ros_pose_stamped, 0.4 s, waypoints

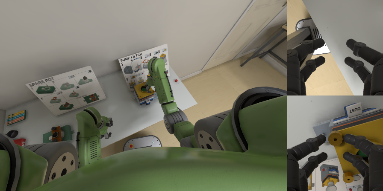R 476 -145 160, 0 0 -100, 1 100 0, 29, tips 18 -23 146, 18 22 146, -18 22 146, -18 -23 146. L 237 188 180, 0 0 -100, 98 -18 0, 37, tips 19 26 146, 18 -26 147, -18 -26 147, -18 26 147. Base. Camera 93 -10 855, 44 -7 -89, -17 -99 0
right_pose: {position: {x: 0.4762, y: -0.1449, z: 0.1603}, orientation: {x: -0.005, y: -1.000, z: 0.001, w: 0.002}}
right_gripper: {position: 0.0293}
right_thumb: {thumb_x: 0.0184, thumb_y: -0.0229, thumb_z: 0.1461}
right_index: {index_x: 0.0184, index_y: 0.0224, index_z: 0.1465}
right_middle: {middle_x: -0.0184, middle_y: 0.0223, middle_z: 0.1464}
right_ring: {ring_x: -0.0184, ring_y: -0.0229, ring_z: 0.1464}
left_pose: {position: {x: 0.2367, y: 0.1883, z: 0.1801}, orientation: {x: -0.769, y: -0.639, z: 0.001, w: 0.002}}
left_gripper: {position: 0.0367}
left_thumb: {thumb_x: 0.0187, thumb_y: 0.0263, thumb_z: 0.1464}
left_index: {index_x: 0.0184, index_y: -0.0264, index_z: 0.1466}
left_middle: {middle_x: -0.0184, middle_y: -0.0263, middle_z: 0.1467}
left_ring: {ring_x: -0.0184, ring_y: 0.0264, ring_z: 0.1466}
base: {forward: 0.0000, left: 0.0000, turn_left: 0.000}

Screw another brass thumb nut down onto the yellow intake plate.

right_pose: {position: {x: 0.4765, y: -0.1455, z: 0.1600}, orientation: {x: -0.025, y: -1.000, z: -0.003, w: 0.002}}
right_gripper: {position: 0.0212}
right_thumb: {thumb_x: 0.0184, thumb_y: -0.0204, thumb_z: 0.1465}
right_index: {index_x: 0.0184, index_y: 0.0185, index_z: 0.1466}
right_middle: {middle_x: -0.0184, middle_y: 0.0141, middle_z: 0.1464}
right_ring: {ring_x: -0.0184, ring_y: -0.0127, ring_z: 0.1466}
left_pose: {position: {x: 0.2368, y: 0.1884, z: 0.1801}, orientation: {x: -0.769, y: -0.639, z: 0.001, w: 0.002}}
left_gripper: {position: 0.0371}
left_thumb: {thumb_x: 0.0187, thumb_y: 0.0270, thumb_z: 0.1463}
left_index: {index_x: 0.0184, index_y: -0.0268, index_z: 0.1468}
left_middle: {middle_x: -0.0184, middle_y: -0.0261, middle_z: 0.1463}
left_ring: {ring_x: -0.0184, ring_y: 0.0261, ring_z: 0.1461}
base: {forward: 0.0001, left: 0.0000, turn_left: 0.000}
